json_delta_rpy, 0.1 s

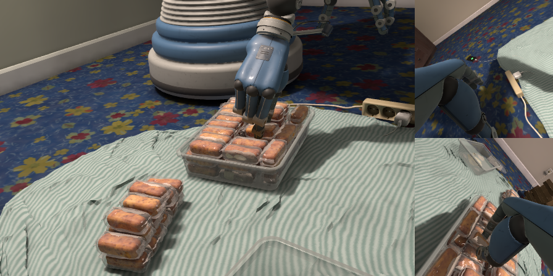R 380 -538 86, -19 6 -98, 5 -100 -7, 9, tips 26 50 197, 29 101 200, 11 70 109, -19 66 97. L 498 -96 241, 0 0 -100, -100 0 0, 154, tips 26 17 196, 37 -167 198, 7 -168 200, -22 -169 194. Camera 761 -1420 546, -47 76 -45, 87 48 -9

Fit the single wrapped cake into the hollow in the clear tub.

{"right": {"position": {"x": -1.1, "y": 0.2, "z": -4.0}, "grip": 0.04, "ring": {"ring_x": 0.0, "ring_y": 1.0, "ring_z": -0.4}}}
